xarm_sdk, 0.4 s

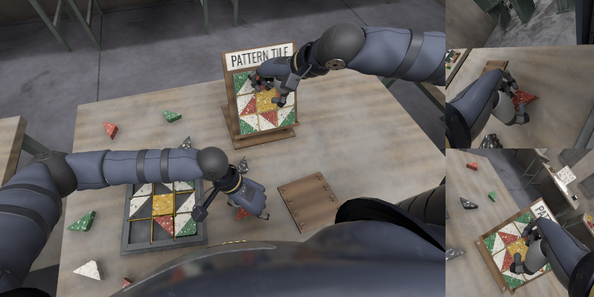R 460 -220 192, 0 0 -100, 87 50 0, 24, tips 16 20 106, 17 74 107, 6 44 74, -10 40 66, -22 39 60. L 220 -110 15, 0 0 -100, 61 79 0, 21, tips 17 -22 106, 17 -72 107, 6 -43 74, -10 -40 66, -21 -39 59. Base. Camera 113 -16 612, 47 -12 -88, -24 -97 0
right.set_servo_cartesian([460.0, -219.8, 191.7, 179.7, 0.0, 120.1])
right.set_gripper_position(210)
right.move_thumb(16.3, 20.0, 106.3)
right.move_index(16.6, 73.5, 107.1)
right.move_middle(6.1, 43.8, 74.3)
right.move_ring(-9.8, 40.2, 66.2)
right.move_little(-21.6, 39.3, 59.7)
left.set_servo_cartesian([220.4, -109.6, 14.9, 179.9, -0.1, 142.1])
left.set_gripper_position(182)
left.move_thumb(16.7, -22.2, 106.2)
left.move_index(16.7, -72.0, 107.1)
left.move_middle(6.3, -43.5, 73.8)
left.move_ring(-9.8, -40.2, 65.5)
left.move_little(-21.1, -38.8, 59.2)
base.move(0.0, 0.0, 0.0)

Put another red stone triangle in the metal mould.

right.set_servo_cartesian([460.1, -219.8, 191.5, 179.8, 0.0, 120.1])
right.set_gripper_position(209)
right.move_thumb(16.4, 19.9, 106.3)
right.move_index(16.6, 73.7, 107.2)
right.move_middle(6.2, 43.9, 74.3)
right.move_ring(-9.9, 40.3, 66.4)
right.move_little(-20.5, 39.4, 59.8)
left.set_servo_cartesian([220.5, -109.7, 12.7, 179.9, -0.1, 142.1])
left.set_gripper_position(138)
left.move_thumb(17.2, -25.6, 106.5)
left.move_index(17.3, -67.1, 108.0)
left.move_middle(6.3, -43.5, 74.8)
left.move_ring(-9.8, -40.2, 66.5)
left.move_little(-21.2, -38.8, 60.1)
